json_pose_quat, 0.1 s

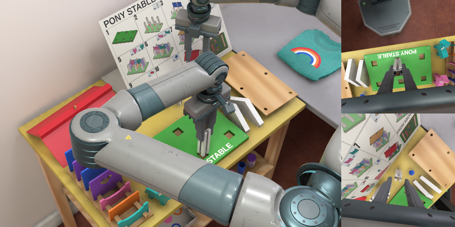R 677 -142 874, 0 0 -100, -90 -43 0, 41. L 468 45 848, 0 0 -100, 7 100 0, 24. Base. Camera -26 666 1908, 45 -44 -78, -70 -71 0
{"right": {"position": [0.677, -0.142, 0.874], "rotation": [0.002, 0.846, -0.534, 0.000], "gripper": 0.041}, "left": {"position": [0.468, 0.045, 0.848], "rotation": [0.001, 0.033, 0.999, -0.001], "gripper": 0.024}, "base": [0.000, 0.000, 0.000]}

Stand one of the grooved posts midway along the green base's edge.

{"left": {"position": [0.468, 0.045, 0.834], "gripper": 0.001}}
